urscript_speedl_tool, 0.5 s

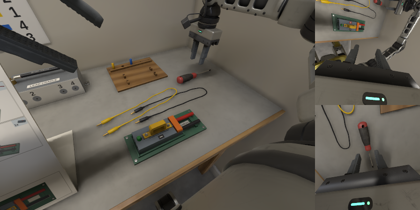R 166 278 522, -6 100 -3, -50 0 87, 40. L -89 59 152, 63 71 32, 63 -71 32, 50. Base. Head -30 47. Camera 374, 0 73 68, 100 0 0

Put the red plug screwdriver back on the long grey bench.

halt
